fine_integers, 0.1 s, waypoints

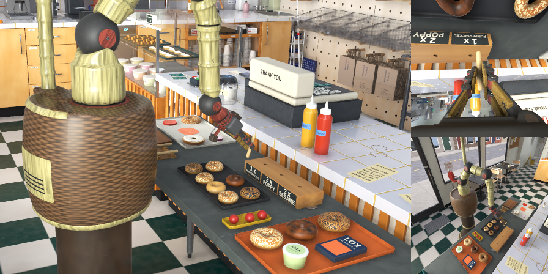R 665 -67 978, 72 -8 -68, 15 99 5, 11. Base. Camera -840 -1324 1674, 67 67 -33, 71 -70 4
66539,-6693,97788,1985,23166,-228,1127,0,0,0

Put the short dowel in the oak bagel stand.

69041,-9777,97613,1946,21448,-819,28,40,36,-1
